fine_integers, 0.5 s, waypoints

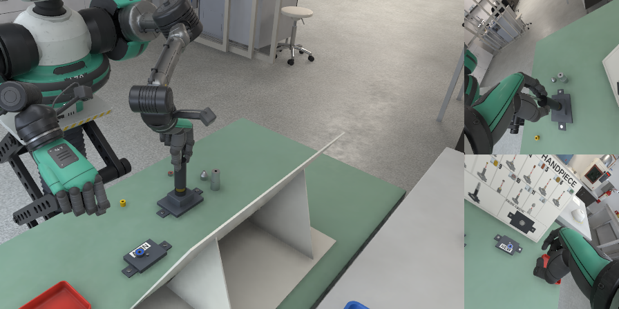R 530 -238 151, 3 7 -100, 100 0 3, 9, tips 17 30 107, 18 65 108, 7 43 74, -10 40 66, -22 39 60. L 501 12 123, 1 -1 -100, 44 -90 1, 20, tips 15 -29 124, 24 -63 125, 7 -65 124, -10 -42 56, -22 -42 51. Base. Camera 1066 -528 656, -51 66 -55, 76 64 6
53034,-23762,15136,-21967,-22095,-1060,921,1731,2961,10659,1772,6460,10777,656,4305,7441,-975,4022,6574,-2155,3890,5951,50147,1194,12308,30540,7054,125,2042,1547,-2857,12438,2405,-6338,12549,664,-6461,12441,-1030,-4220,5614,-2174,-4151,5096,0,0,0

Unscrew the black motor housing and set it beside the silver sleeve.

53040,-23747,15142,-21967,-22097,-1062,932,1744,2901,10661,1764,6477,10793,656,4311,7458,-994,4007,6522,-2135,3888,5954,50128,1154,15936,31313,-697,77,538,1746,-4252,12039,2230,-5385,12265,563,-5858,12241,-1052,-4242,5595,-2129,-4151,5085,2,-7,1
